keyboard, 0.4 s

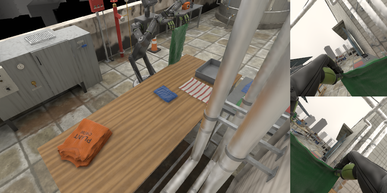R 267 633 1677, 49 70 -51, 58 -70 -40, 0, tips 13 40 126, 21 52 126, 5 52 126, -12 47 121, -28 49 109. L 435 632 1848, 50 70 -51, -56 71 42, 0, tips 14 -39 125, 22 -50 126, 4 -53 126, -12 -47 122, -28 -49 109. Base. Camera 1113, -3 68 73, 100 4 0

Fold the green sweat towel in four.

-
